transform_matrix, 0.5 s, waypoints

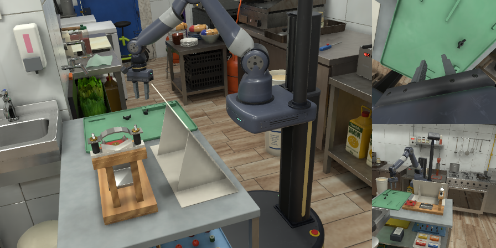R 516 -203 996, 5 6 -100, 76 -65 0, 40. Base. Camera 716 1287 1556, -23 -87 -43, -95 29 -8
matrix: 0.650 0.758 0.050 0.516 0.756 -0.652 0.058 -0.203 0.077 -0.001 -0.997 0.996; gripper: 0.040
base: 0.000 0.000 0.000

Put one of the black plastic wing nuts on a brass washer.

matrix: 0.644 0.765 -0.003 0.498 0.765 -0.644 -0.002 -0.301 -0.004 -0.001 -1.000 0.906
